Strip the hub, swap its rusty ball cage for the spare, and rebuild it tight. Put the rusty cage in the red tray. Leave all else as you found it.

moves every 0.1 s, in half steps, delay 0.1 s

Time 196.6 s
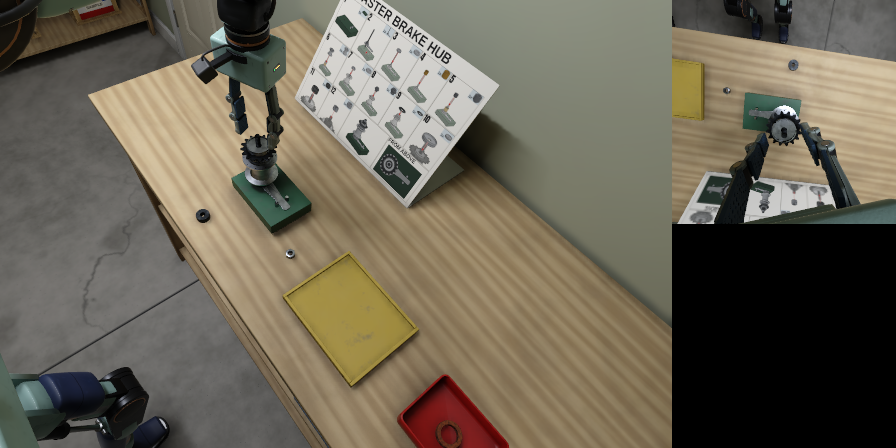C557 R477634386500600500412500548057e442535311

R448476464500514500500
R428496450500518500500
R424520445498520500500
R425540447498520500500
R437560456498520500500
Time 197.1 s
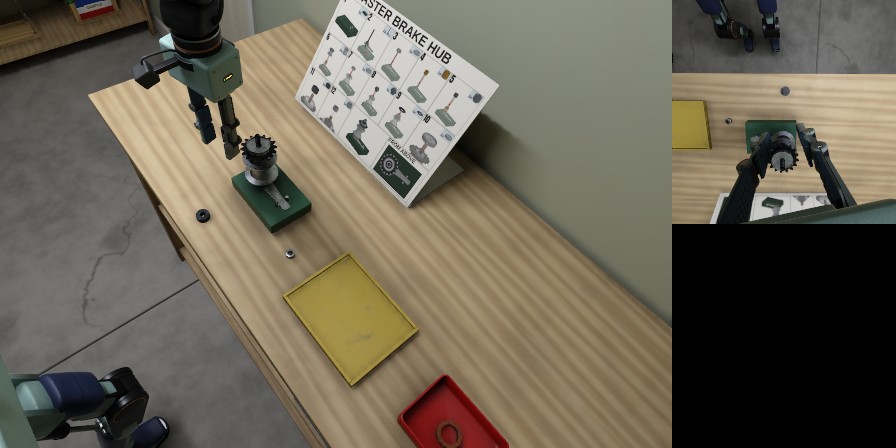C557 R460633374500600501420500560044e432523302

R450578465498520500500
R463590474499520502500
R475596484500520502500
R485592489500518500500e520532536
R492584494500516500500
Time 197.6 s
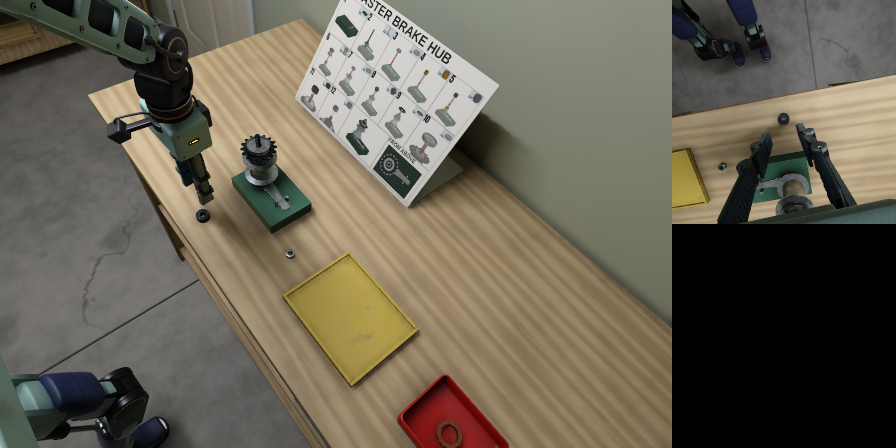C557 R449656366500600500433500574044e430523305

R498564499500510500500
R500540500
R500520500
hold
hold
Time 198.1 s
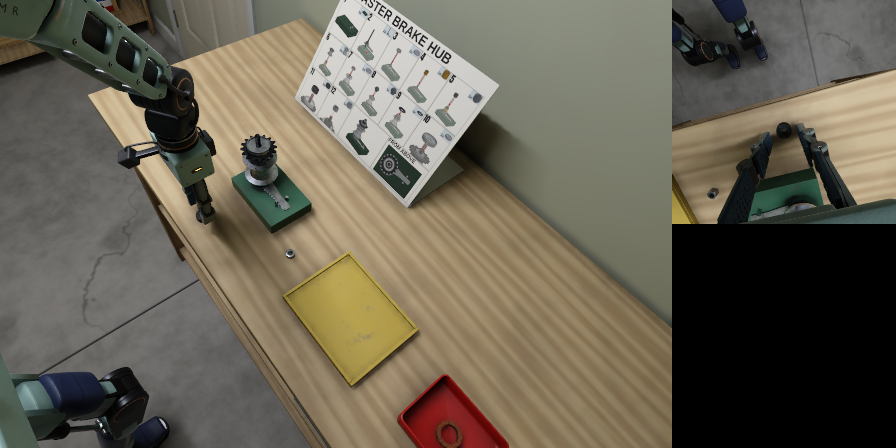C557 R449669366500600500438500578044e433530313

hold
R500512500
R500524500
R498520500
R498510500
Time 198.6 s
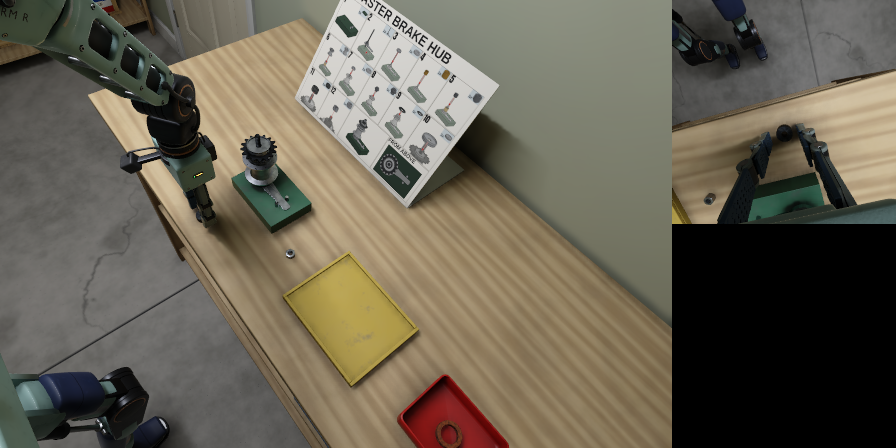C557 R449672366500600500438500578044e434532314

hold
hold
R500500500500502500460
R500500500500502500460
R500500500500500500460
R502500500500500500463
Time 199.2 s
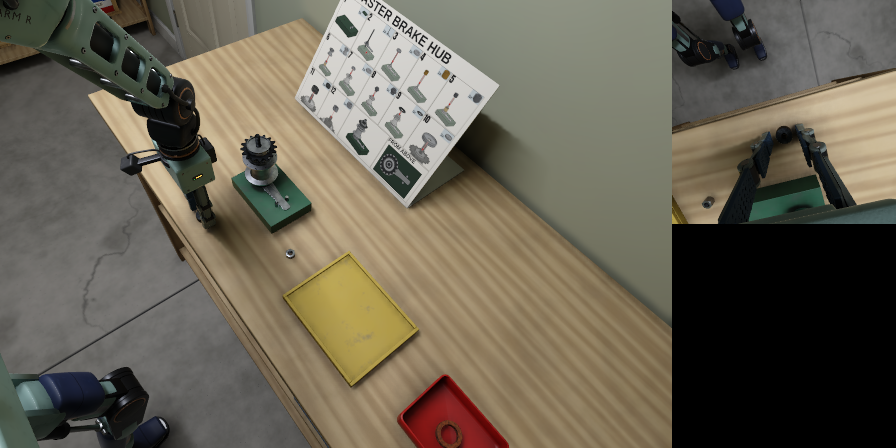C557 R448673366500600500439500579037e434532315

hold
R500500500
R500498500
R500488500
R500472500500498500500
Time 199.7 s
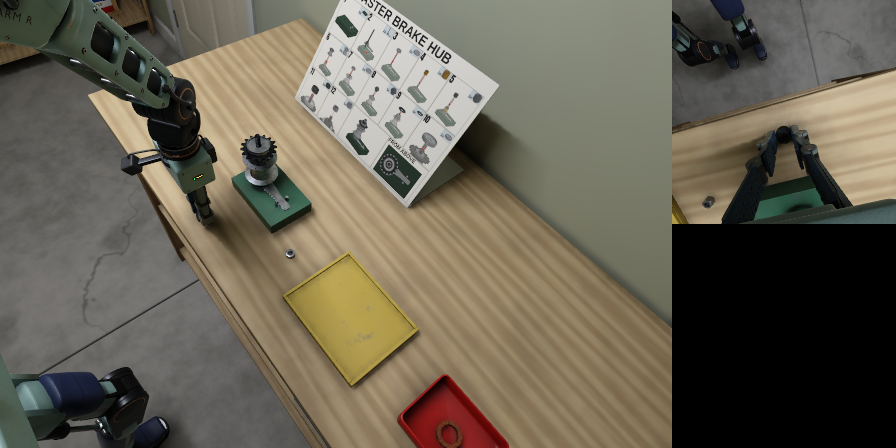C557 R449673366500600500439500579025e434532315

R502442501500490500500
R505412505500484500500
R515396509500480500500
R522398515500478500500
R535406526499478502500
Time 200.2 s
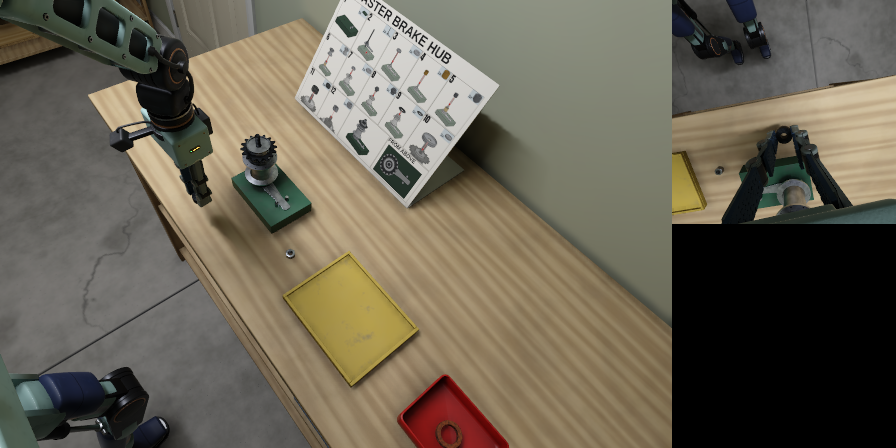C557 R450655367501600501430500572025e431524305

R550414535498480500500
R565428545500478500500
R575444551500478500500
R576466555500480500500
R573482552500482500500
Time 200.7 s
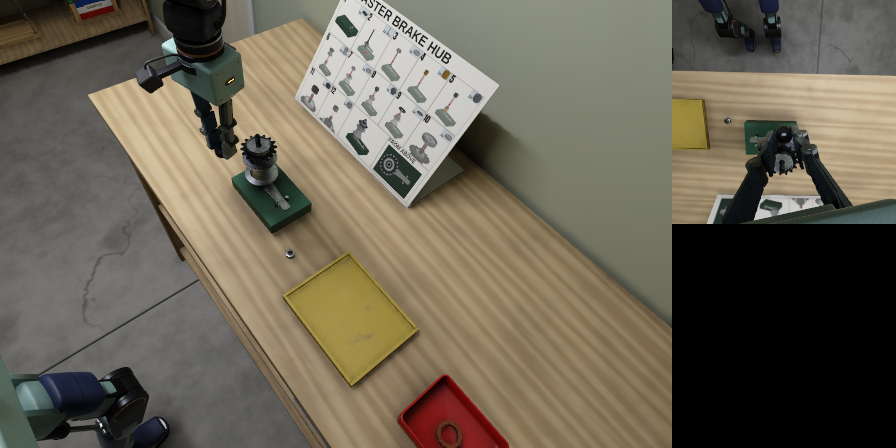C557 R465633377500600500417500556025e435525304

R553494538502488500500
R533498525502492500500
R515500511
hold
hold
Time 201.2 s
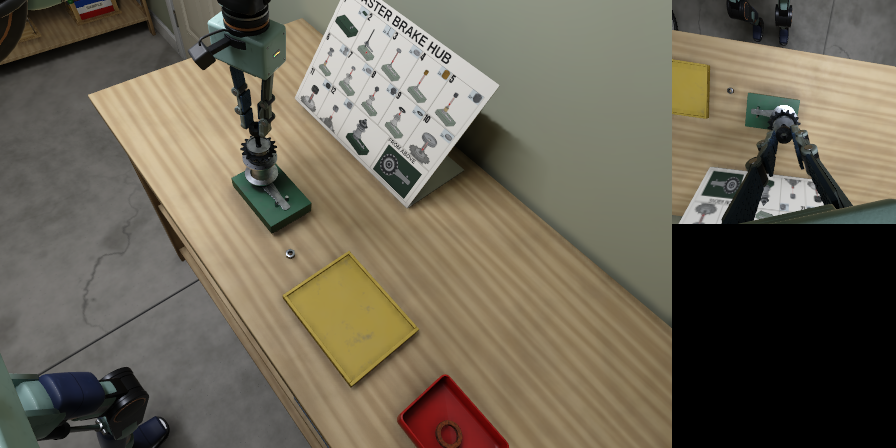C557 R477630386499600500412499547025e442533310

hold
R500504500
R500510500
R500516500
R500516500
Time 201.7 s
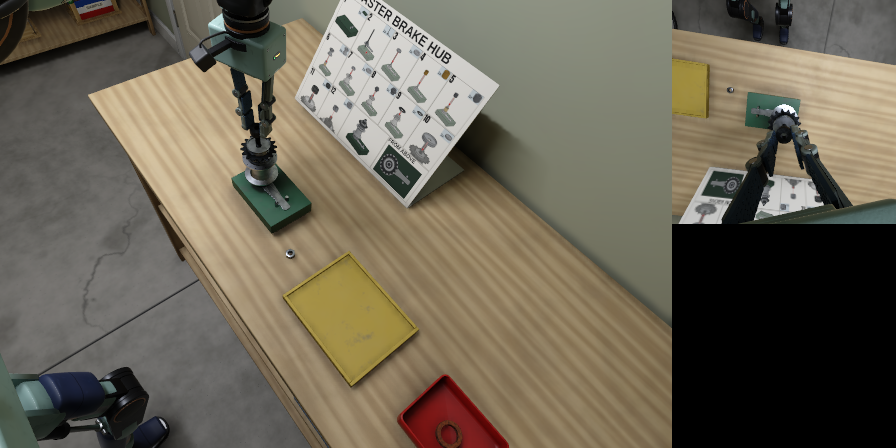C557 R477631386500600500412500547025e442534310

R500512500
R500504500
hold
hold
R500510500
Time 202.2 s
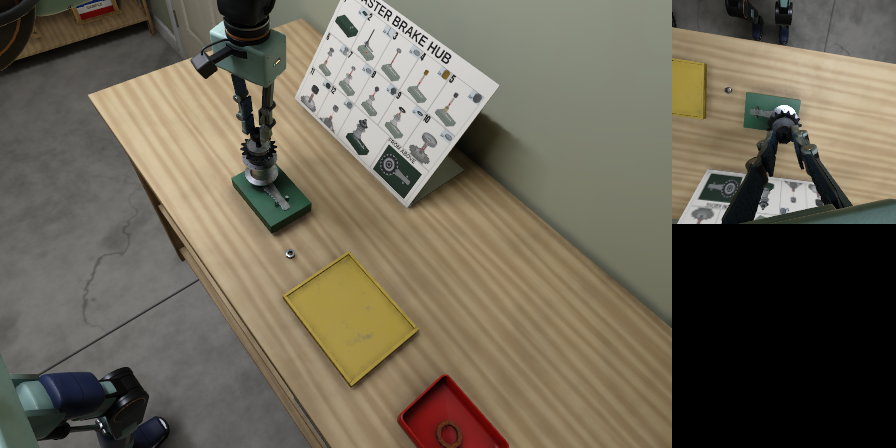C557 R477634386499600500412500547025e442534311

R500520500
R500524500
R500518500500508498500
R500510500500544498500
R502504500500582500500
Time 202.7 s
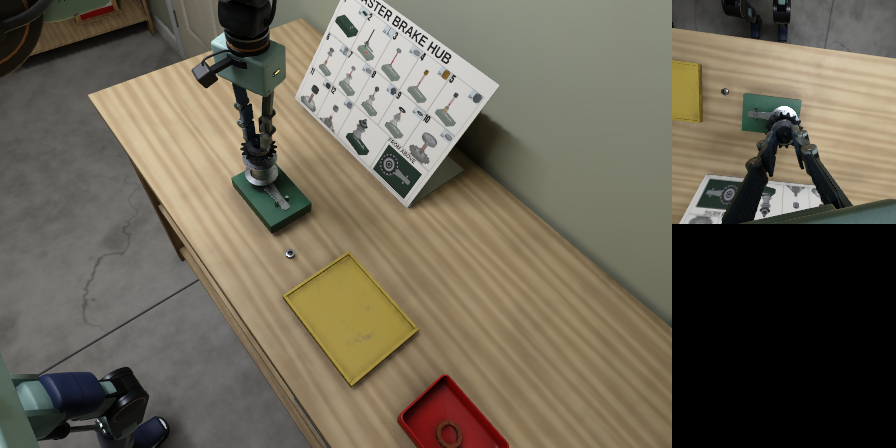C557 R477638386500600500415500553025e443536312

R502500500500598500500
R500502500500600500500
R500502500500602500500
R500502500500604500500
R500502500500602500500
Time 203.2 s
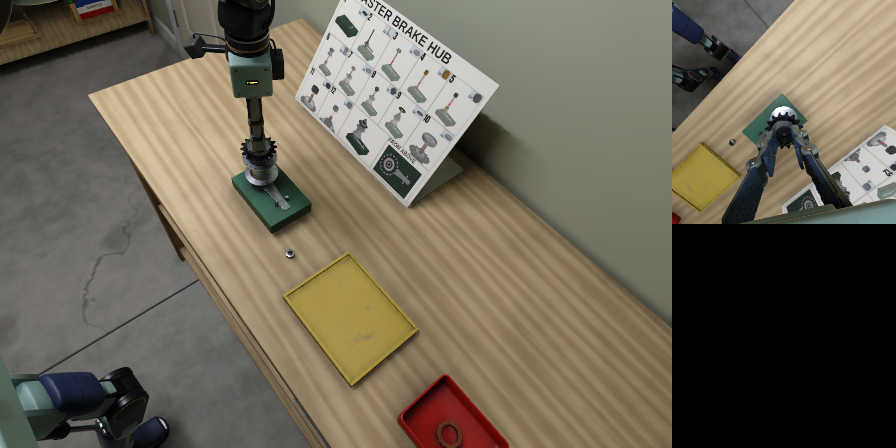C557 R477638386500600500492500600025e437535315

R500502500500602500500e484500510
R500502502500602500500
R500502502500602500500
R500502500498600500500
R500502500500602500500
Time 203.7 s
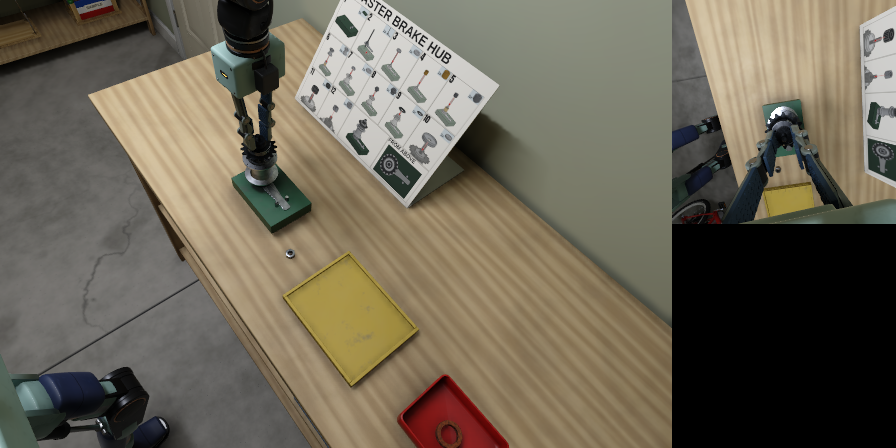C557 R477638386500600500578500562025e432535318

R500502500500602500500
R500502500498602500500
R500502500499600502500
R500502500500592502500
R500502500500556500500
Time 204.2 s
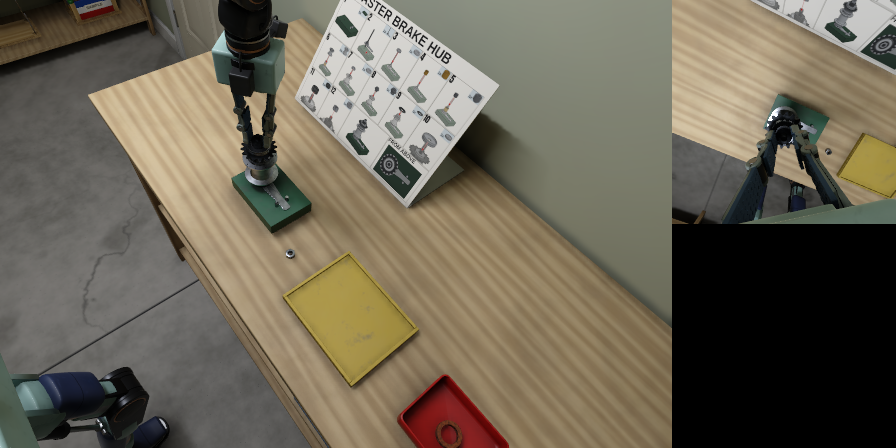C557 R477638386500600500596500471025e426536322

R500502500500520500500
hold
hold
R500502502498500500512
hold
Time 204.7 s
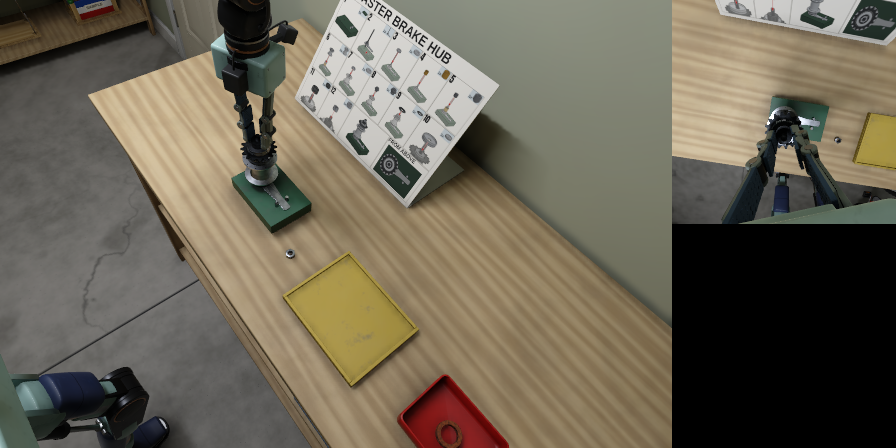C557 R477638386500600500589500455025e424536323

hold
hold
R500500500502492500500
R500500500502452500500
R500500498500412500500
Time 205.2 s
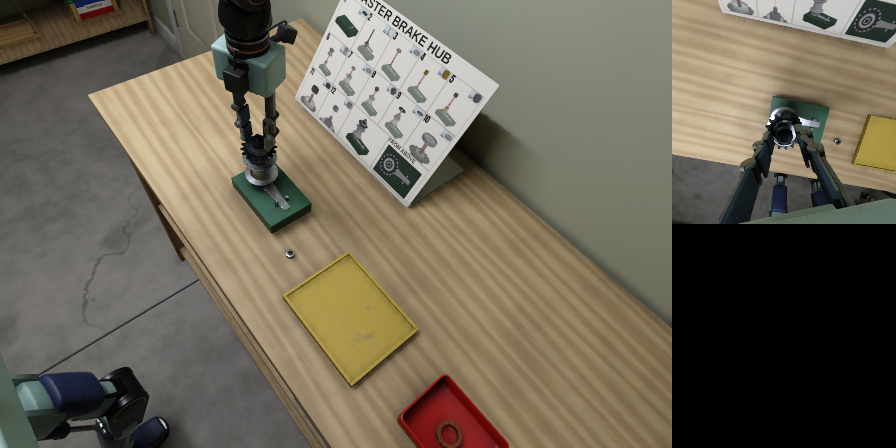C557 R477639387501600500592500461037e424536324

R501500498500394500500
R502498500500390500500
R500498500500388500500
R500498500500388500500
R500500500502392500500
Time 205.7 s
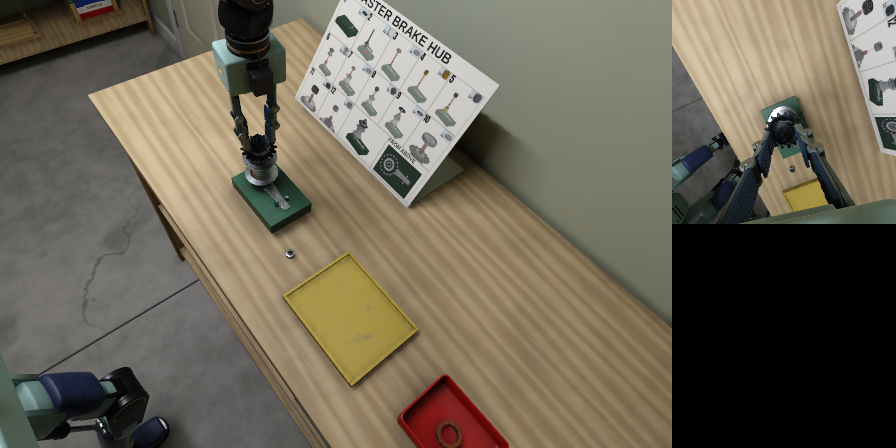C557 R477639386500600500582500558037e430535320

R500500500502390500500
R500500500500390500500e531500482
R500500500500390500500
R502500500500390500500
R500500500500392500500
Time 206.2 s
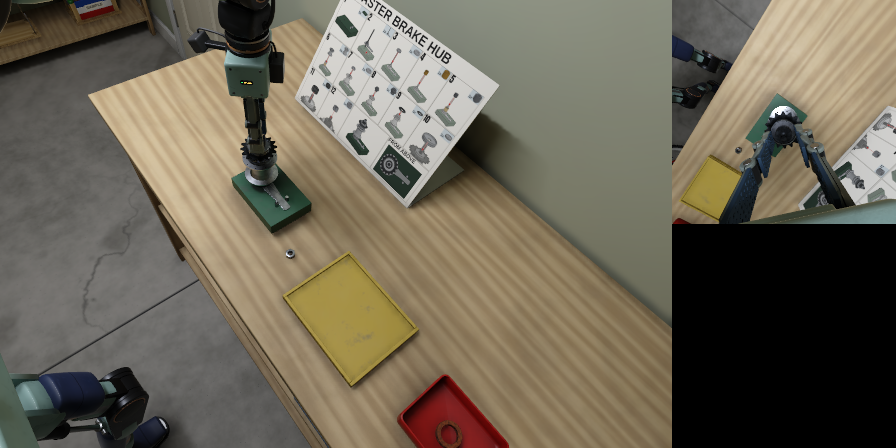C557 R477639386500600500490500600037e437534315

R498500500500390500500
R500500500500390500500
R502500500500392500500
R502500500500392500500
R500500500500390500500
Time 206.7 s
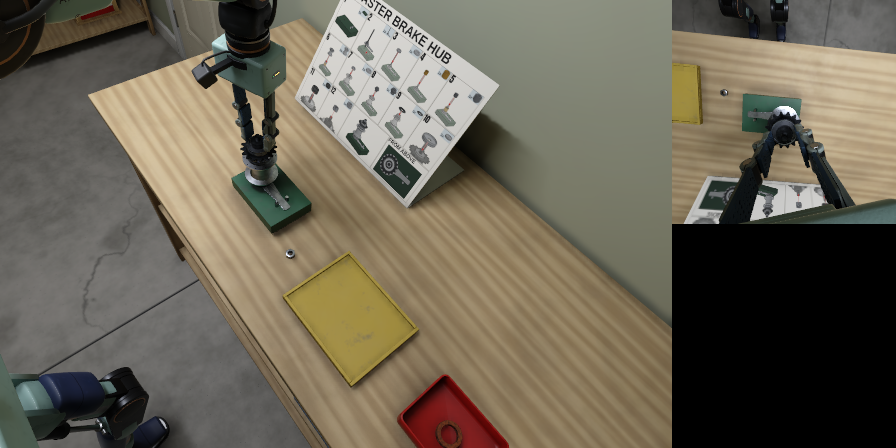C557 R477639386500600500409500542037e443536312

R500500500500388500500
R500500500500390500500
R500500500500390500500
R500500500500392500500
R500500500500390500500e529514484
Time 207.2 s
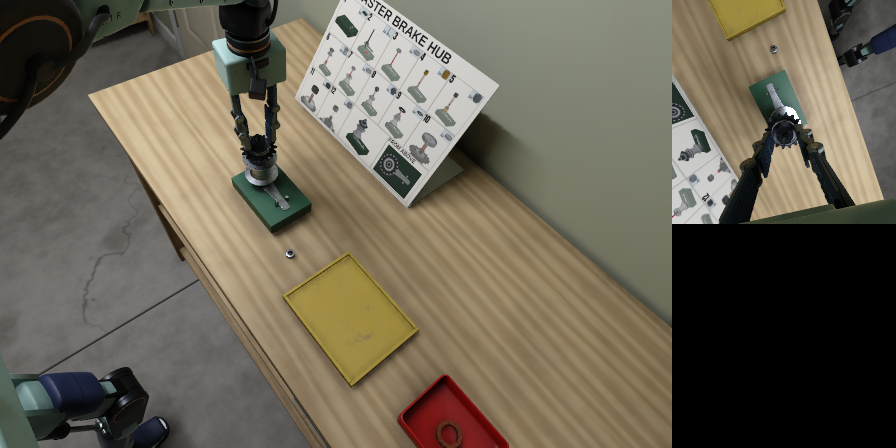C557 R477639386500600500418500442037e449538308

R500500500500390500500
R502500500500392500500
R500500500502390500500
R500500500502392500500
R500502498500390500500
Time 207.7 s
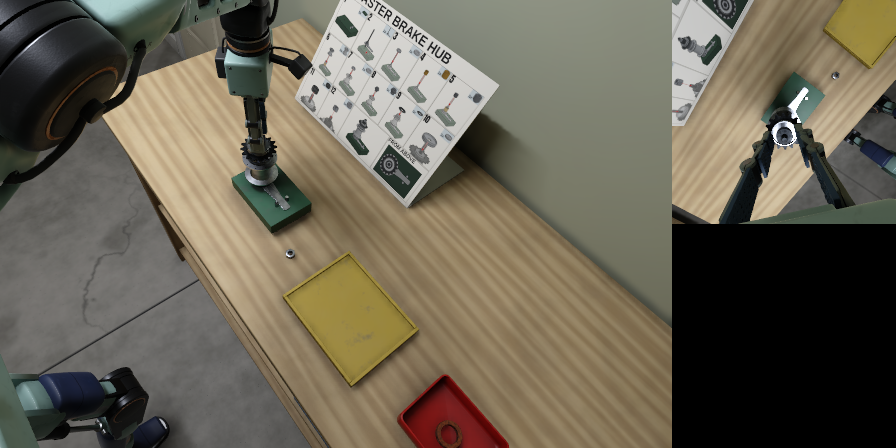C557 R477638386500600500510500400037e456541305

R500502500498392500500
R500500500500390500500
R500500500500396500500
R500500500500436500500e516516492
hold
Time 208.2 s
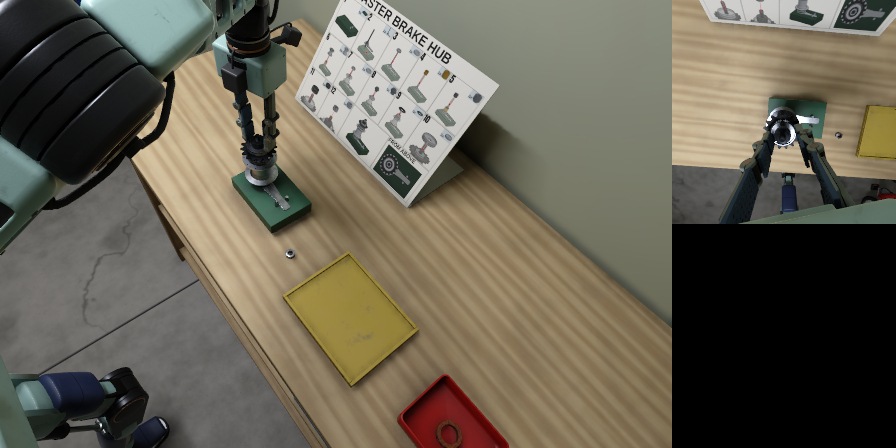C557 R477639386500600500588500452037e462546302

R500500500500498500500
R500500500500500500463
hold
hold
hold
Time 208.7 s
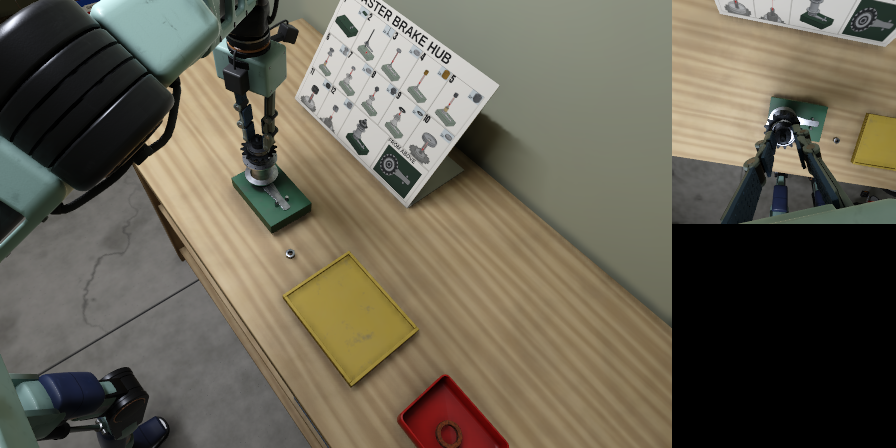C557 R477639387500600500590500456025e463547302

hold
hold
R503500497500508500500
R503500497500548500500
R501500498500590500500
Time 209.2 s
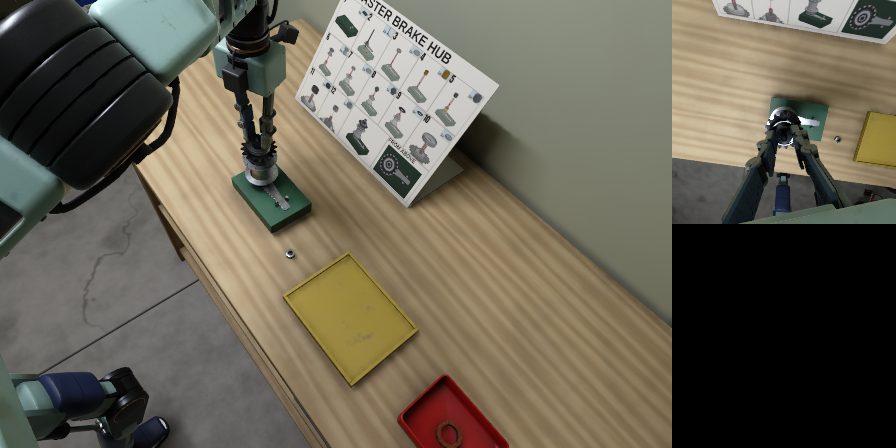C557 R477639387500600500587500450025e463547302

R501500498500608500500
R501500498498612500500
R502500500498610500500
R502500500500610500500
R502500500500608500500
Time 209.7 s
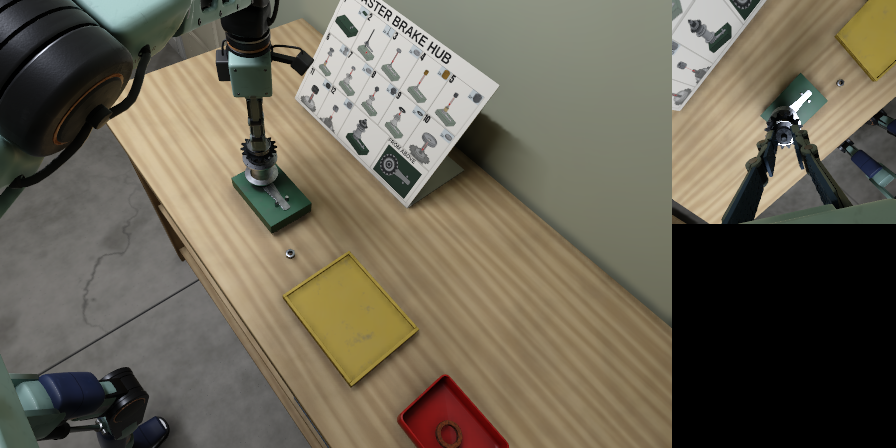C557 R477639386500600500503500400025e457542305

R502500500500608500500
R500500500498610500500e480490511
R500500500498610500500
R500500500500610500500
R500502500500610500500
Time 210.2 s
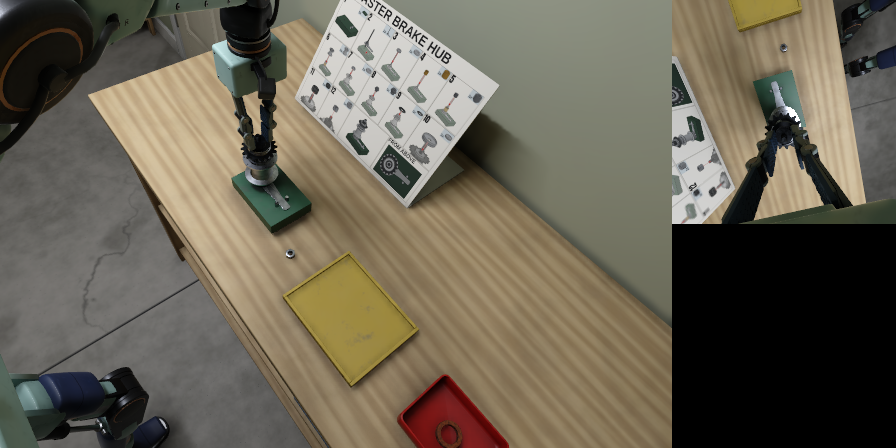C557 R477639386500600500415500447025e451539308

R500502500498610500500
R500502500498610500500
R500502500500610500500
R500502500500608500500
R500502500500610500500
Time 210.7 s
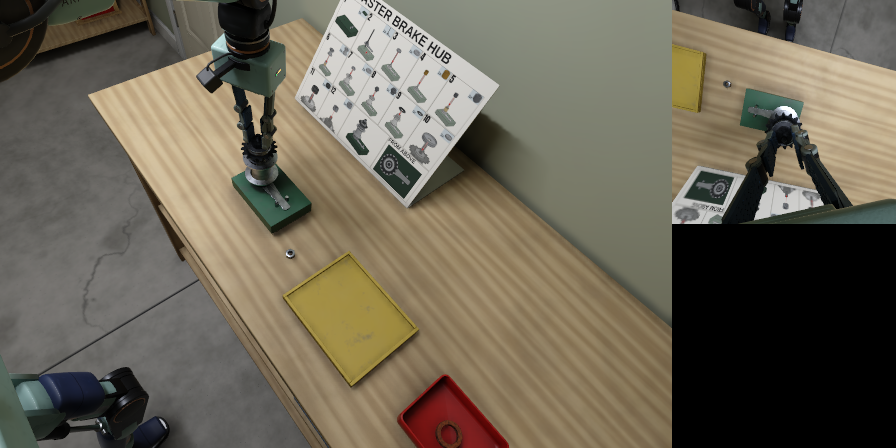C557 R477639386500600500412500547025e444536311

R500502500500610500500
R500502500500610502500
R502502500500608502500
R502502501500608500500
R502502500498608500500e485502512
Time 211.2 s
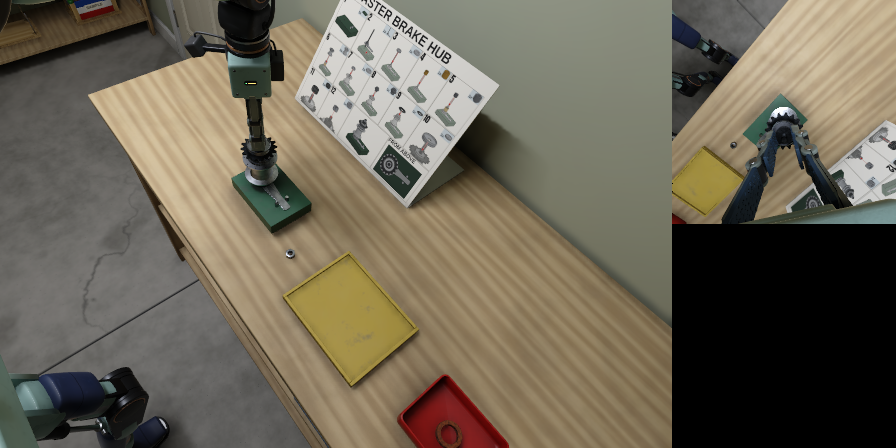C557 R477639386500600500497500600025e437535315

R502502500500608500500
R502502500500610500500
R500502500498610500500
R500502500498608500500
R500502498498608500500
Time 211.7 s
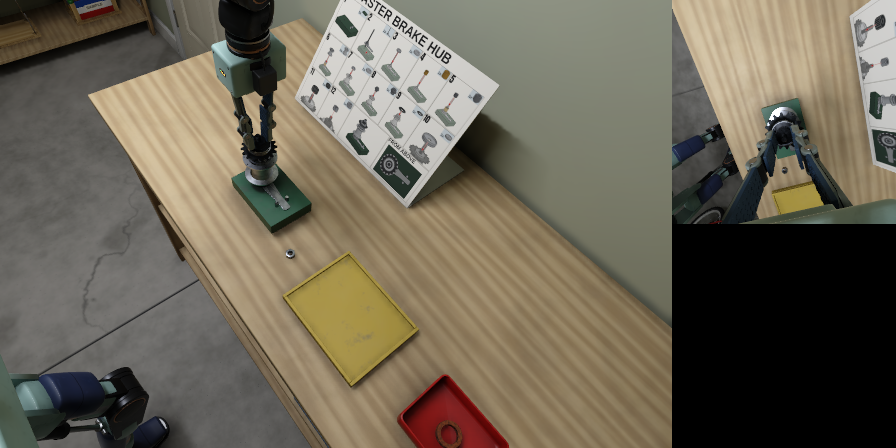C557 R477639386500600500585500553025e431535319

R500502498498610500500
R500502500498610500500
R500502500498602500500
R500502500498560500500
R500502500500522500500
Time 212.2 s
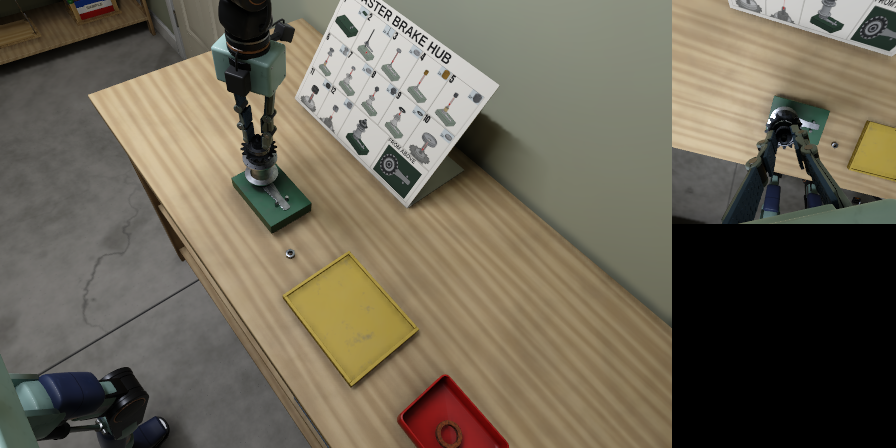C557 R477639386500600500591500459025e425536323

hold
hold
R500502500500498500512
hold
R500502500500500500500
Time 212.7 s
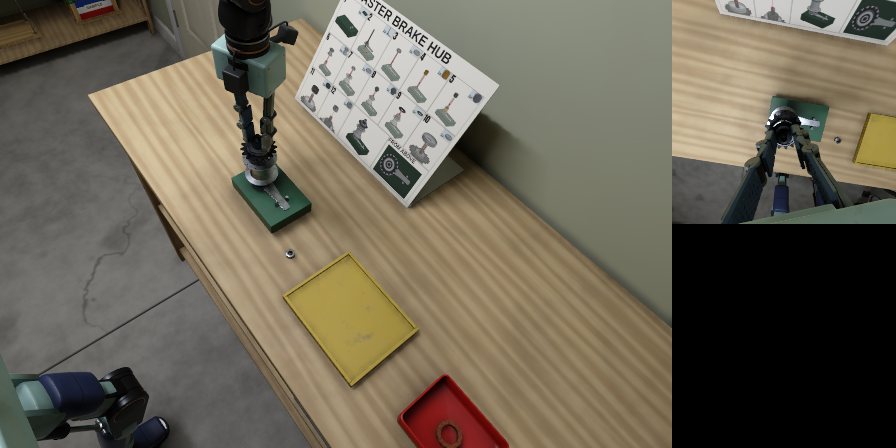C557 R477639386500600500590500456032e424536324

hold
R500500500500492500500
R500500500500454500500
R500498500500412500500
R500498500500394500500
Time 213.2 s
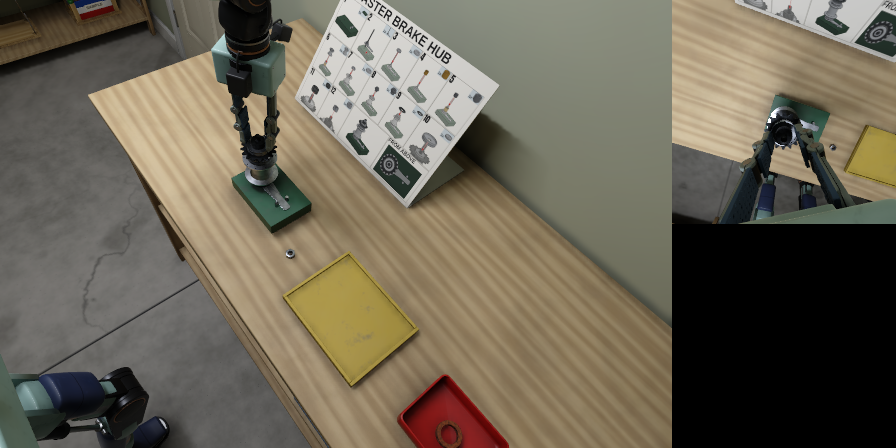C557 R477639386500600500597500478037e425536323

R500500500502390500500
R500500500502390500500
R500498500500390500500
R500498500500392500500
R500500500500390500500
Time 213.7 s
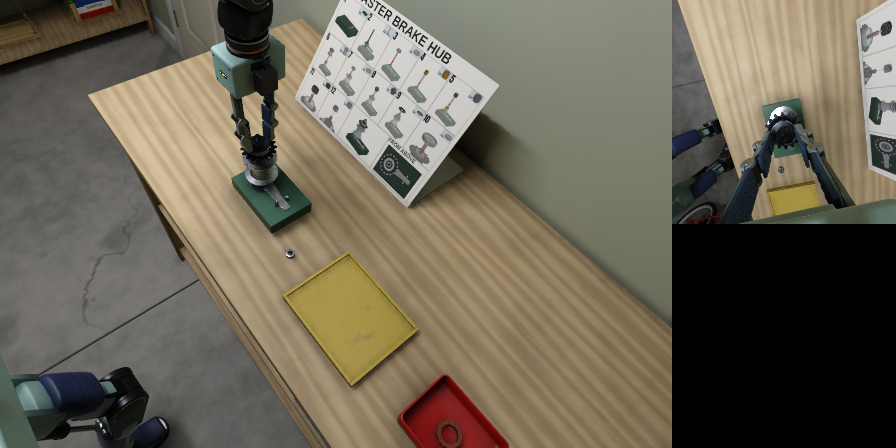C557 R477639386500600500567500574037e431535319

R502500500500392500500e531502482
R502500500500392500500
R502500500500390500500
R498500500500392500500
R498500500500392500500
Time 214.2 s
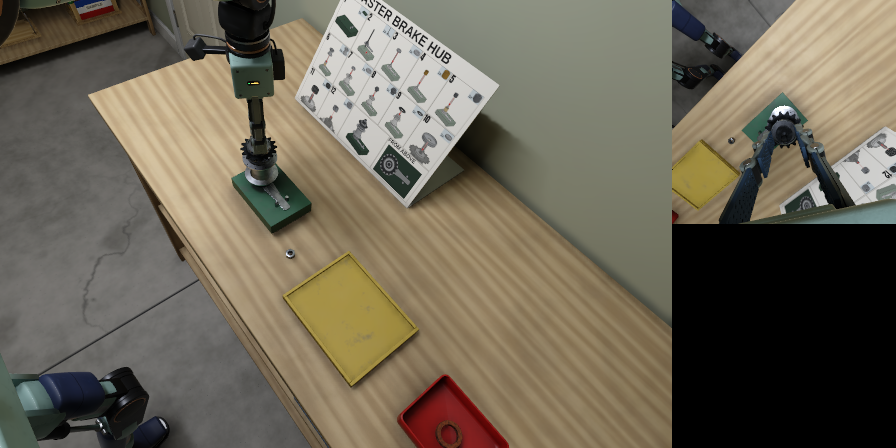C557 R477639386501600500470500595037e438535315

R500500500500390502500
R502500500500388502500
R502500500500390500500
R500500500502392500500
R500500500502390500500
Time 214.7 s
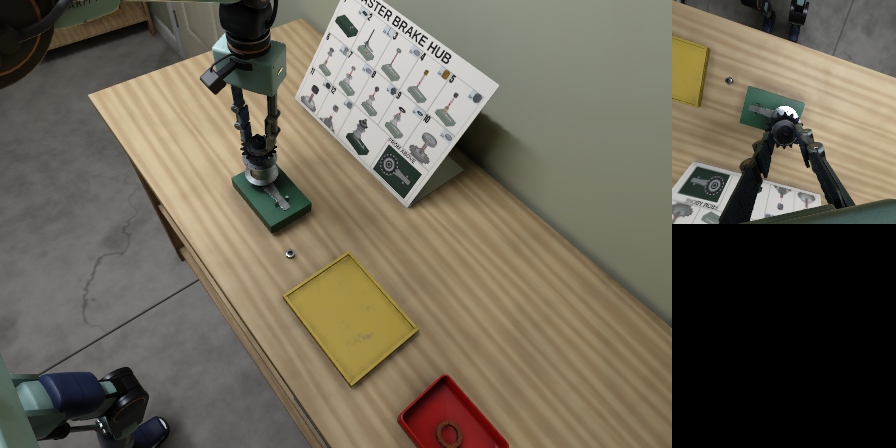C557 R477639386500600500402500522037e444536311

R502500500500392500500
R500500500500390498500
R500500500500390500500
R500500498500390500500e529514484
R500502500500388500500
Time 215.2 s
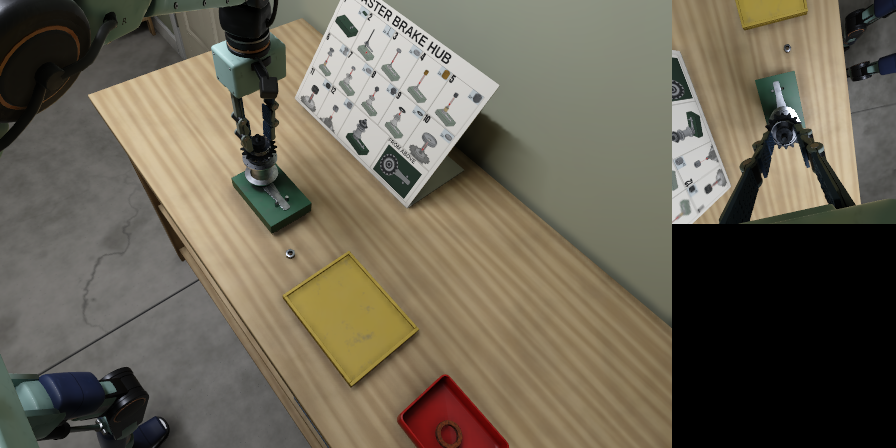C557 R477639386500600500432500426037e450539308

R500500500500392500500
R500500500500392500500
R502500500502390500500
R500502500500390500500
R500500500500392500500
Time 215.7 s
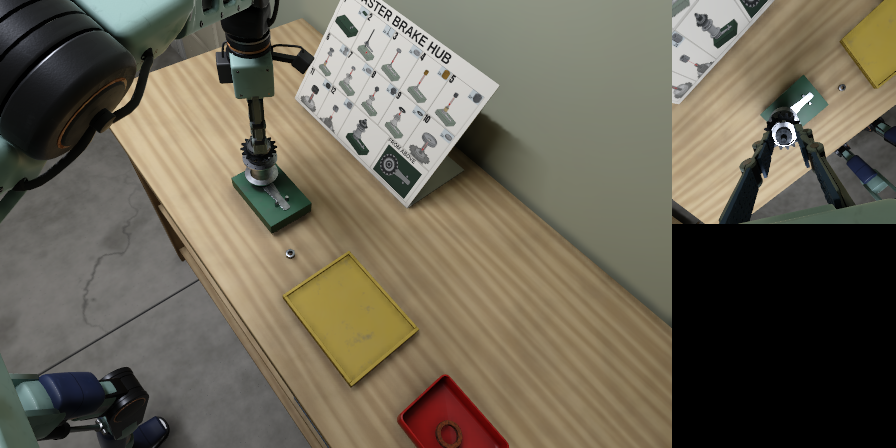C557 R477639386500600500531500405037e457543304

R500500502500392500500
R500500500500398500500e524522488
R500500500500436500500
R500500500500480500500
R500500500
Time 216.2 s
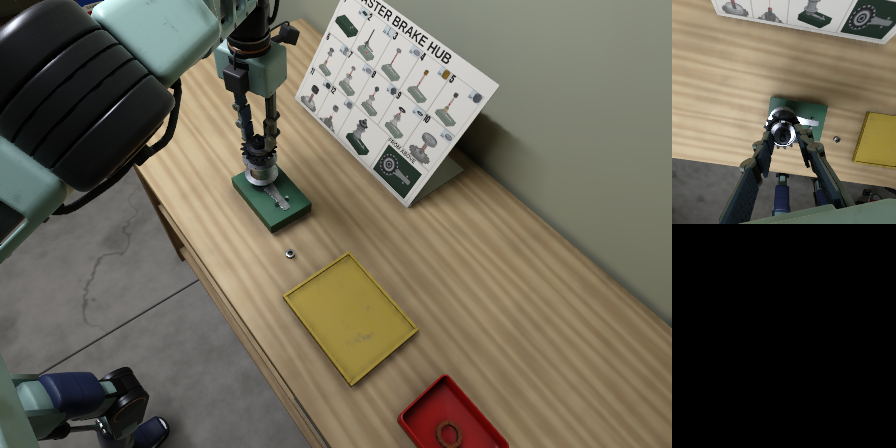C557 R477639386500600500589500455037e463547302

R500500500500500500463
hold
hold
hold
hold
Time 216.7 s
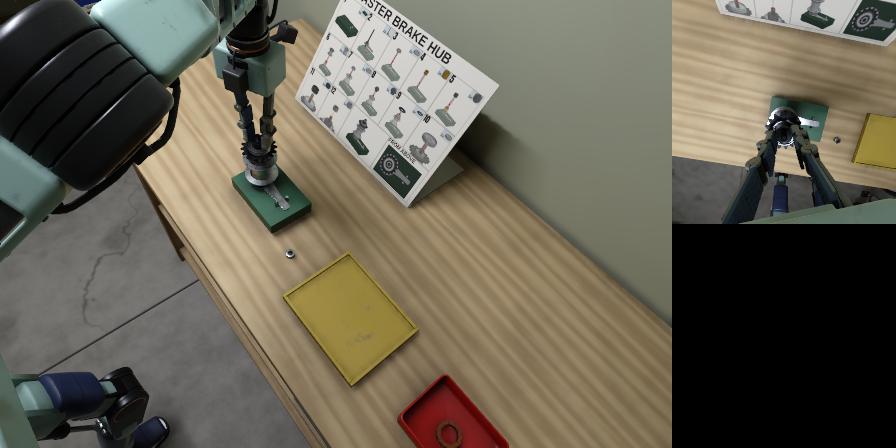C557 R477639387500600500590500456025e463547302

hold
R503500497500508500500
R501500498500548500500
R501502498500588500500
R501502498500606500500
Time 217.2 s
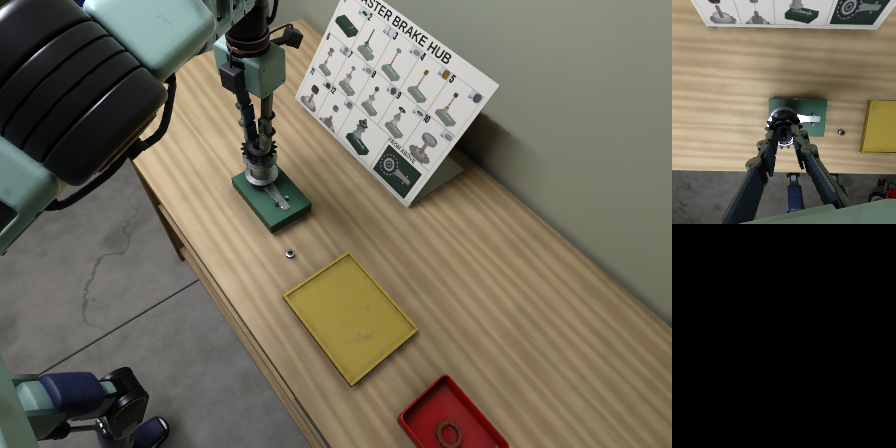C557 R477639387500600500577500436025e462547302

R502500500500612500500
R502502500498610500500
R502502500498614500500
R502502500500612500500
R502502500500610500500e480486509
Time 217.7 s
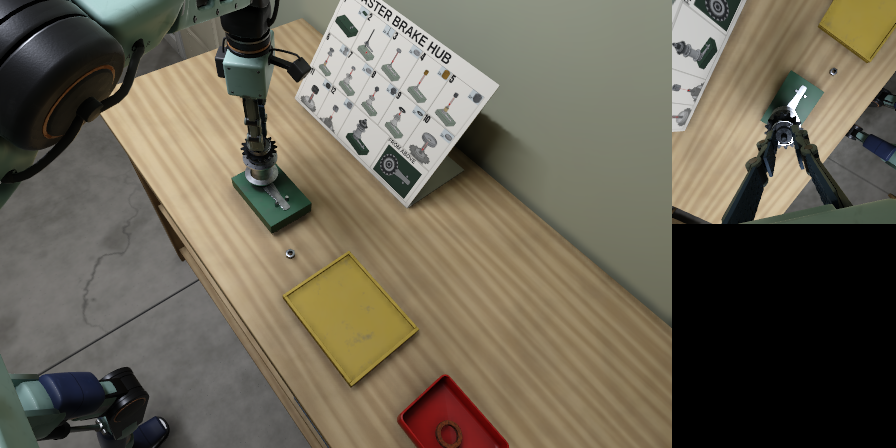C557 R477639386500600500483500402025e456542305

R502502500500612500500
R500502500498610500500
R500502500498608500500
R500502500498608500500
R500502500500608500500
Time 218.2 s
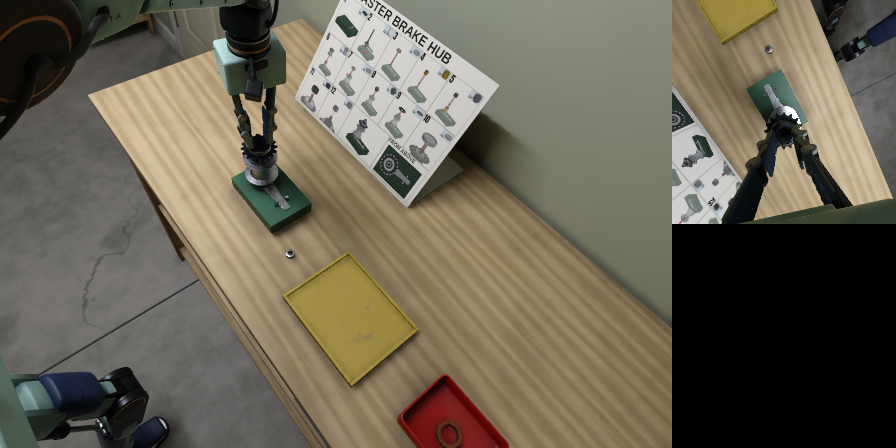C557 R477639386500600500406500466025e449538308

R500502500500610500500
R500502500498610500500
R500502500498608500500
R500502500500612500500e482496511
R500502500500610500500
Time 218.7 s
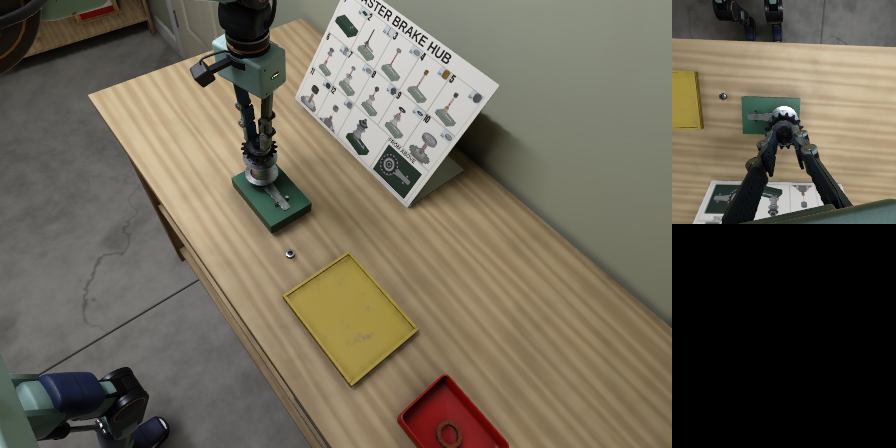C557 R477639386500600500424500565025e442536312

R500502500500608502500
R502502500500610502500
R502502500500608500500
R502502500500610500500
R502502500498610500500
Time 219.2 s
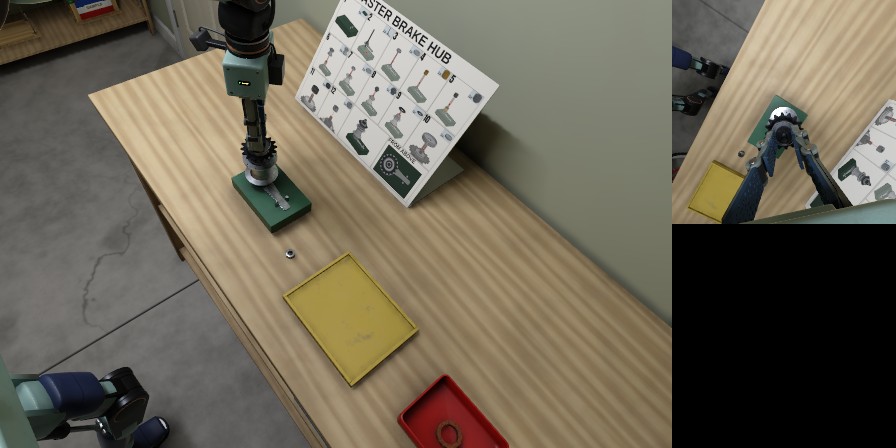C557 R477639386500600500517500598025e436535316

R502502500498610500500
R500504500498608500500
R500504500498610500500
R500504500498610500500
R500504500498610500500
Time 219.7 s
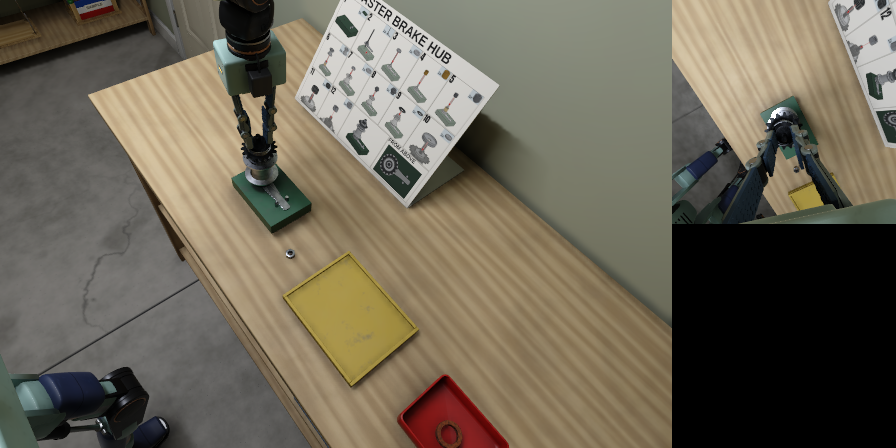C557 R477639386500600501594500533025e430535320

R500504498498608500500
R498504499498602500500
R498504499498564500500
R500504500498522500500
R500504500
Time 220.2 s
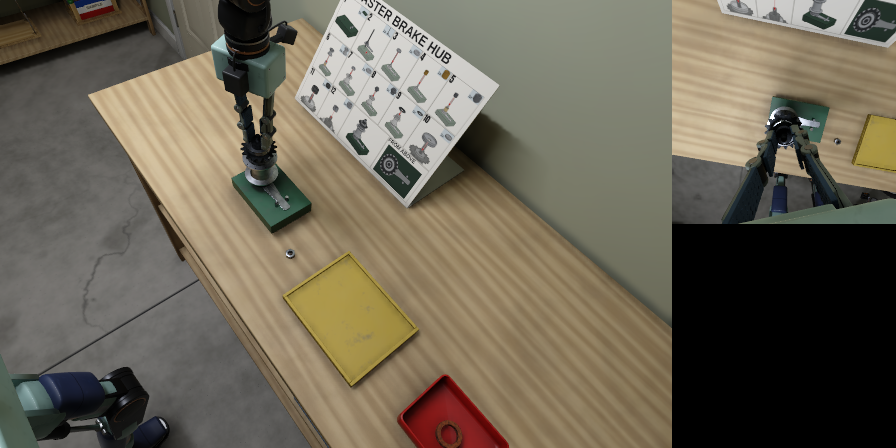C557 R477639386501600500590500456025e424536324

hold
R500504500500500500512
hold
hold
R498500500
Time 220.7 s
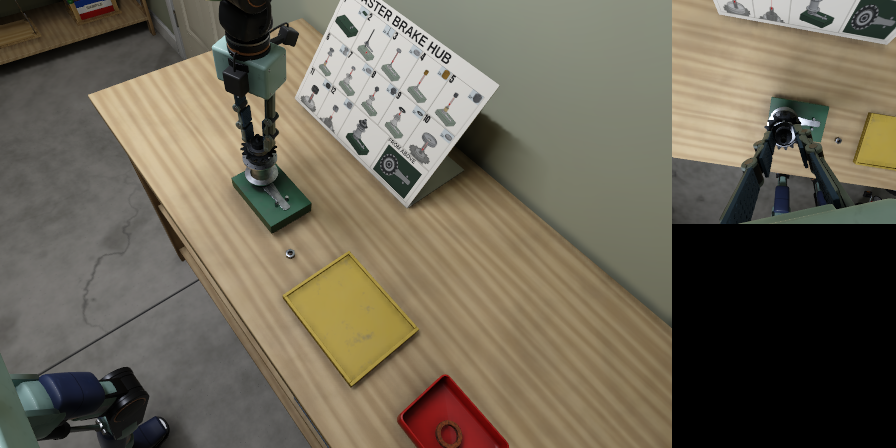C557 R477639386500600500589500455037e424536324

R498498500500490500500
R500500500500452500500
R500500500500412500500
R500500500500394500500
R500498500500390500500
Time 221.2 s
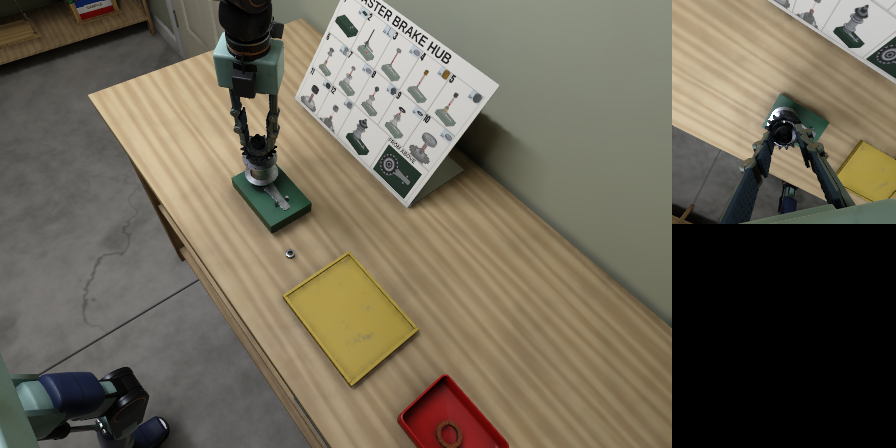C557 R477639386500600500600500499037e426536323

R500498500500390500500e530494480
R500500500502390500500
R502500500502390500500
R500500500500392500500
R500500500500390500500
